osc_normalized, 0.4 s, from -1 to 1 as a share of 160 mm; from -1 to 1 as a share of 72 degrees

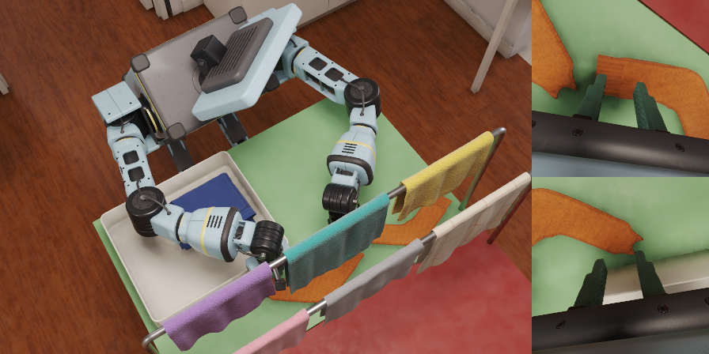R 656 -124 884, 5 -1 -100, -1 -100 1, 36. L 691 100 836, 31 1 -95, 29 -95 8, 35. Base. Camera 1140 -364 2372, -43 22 -87, 52 85 -4

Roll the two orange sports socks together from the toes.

[0.005, 0.001, -0.023, 0.000, 0.002, 0.001, 0.35, 0.005, -0.001, -0.013, 0.000, 0.000, 0.000, 0.36, 0.000, 0.000, 0.000]
